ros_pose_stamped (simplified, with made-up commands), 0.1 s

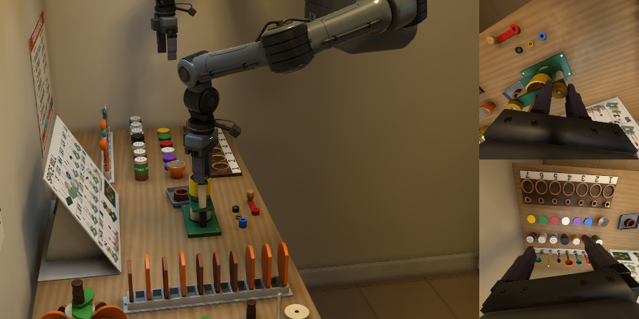R 361 -534 344, 0 0 -100, 0 100 0, 94. L 467 48 166, 0 0 -100, 75 66 0, 29. Base. Camera 1014 1463 868, -38 -83 -40, -91 41 1
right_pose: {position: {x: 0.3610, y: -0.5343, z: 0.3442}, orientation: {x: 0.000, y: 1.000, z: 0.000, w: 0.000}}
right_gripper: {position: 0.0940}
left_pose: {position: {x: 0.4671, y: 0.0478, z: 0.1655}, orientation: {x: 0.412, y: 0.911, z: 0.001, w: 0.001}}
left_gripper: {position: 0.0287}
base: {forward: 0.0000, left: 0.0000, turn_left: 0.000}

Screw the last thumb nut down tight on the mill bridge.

right_pose: {position: {x: 0.3609, y: -0.5343, z: 0.3442}, orientation: {x: 0.000, y: 1.000, z: 0.000, w: 0.000}}
left_pose: {position: {x: 0.4671, y: 0.0478, z: 0.1656}, orientation: {x: 0.607, y: 0.795, z: 0.001, w: 0.001}}
left_gripper: {position: 0.0003}
